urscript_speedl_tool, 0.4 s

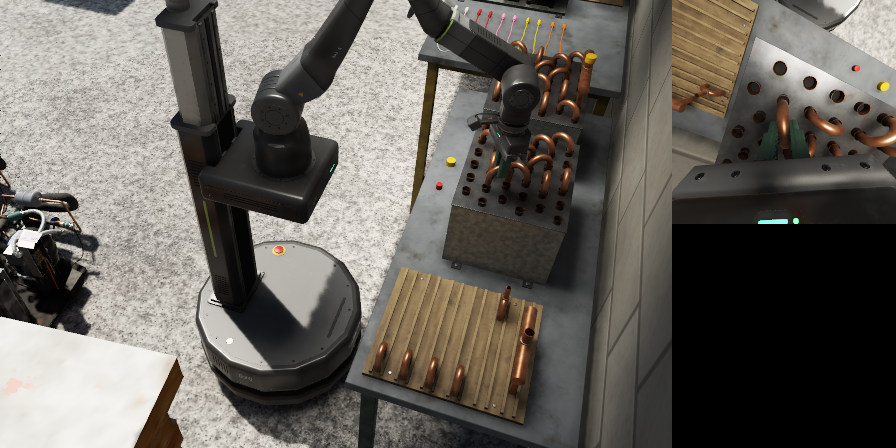R 384 1000 1103, 0 100 0, -17 0 99, 14. Base. Camera 1254, 0 73 68, 100 0 0

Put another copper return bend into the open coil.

speedl(in_tool([0.000, 0.000, 0.035, 0.00, 0.00, 0.00]), a=5)
rq_move(255)
set_base([0.000, 0.000, 0.000])
